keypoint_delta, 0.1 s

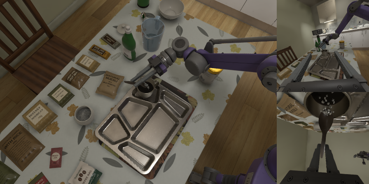R -8 733 376, -79 29 -53, 55 -2 -83, 15. L -22 619 -54, 17 7 98, 98 11 -17, 80. Camera 904, 1 91 41, 100 -1 0

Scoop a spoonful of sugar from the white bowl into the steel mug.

R514511510503467482487467507 L500500500
